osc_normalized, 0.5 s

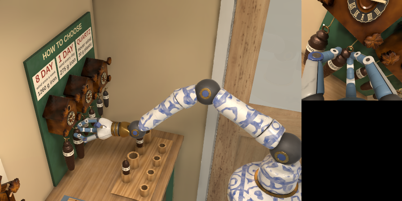R 867 20 238, 99 11 -13, 14 -97 20, 14, tips 0 -36 146, 3 0 146, -6 -2 147. Base. Camera 257 977 1161, 24 -78 -58, -95 -30 0

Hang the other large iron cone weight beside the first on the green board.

[0.047, 0.001, -0.076, 0.000, 0.000, 0.000, 0.55, 0.000, 0.000, 0.000, 0.000, 0.000, 0.000, 0.000, 0.000, 0.000, 0.000, 0.000, 0.000]
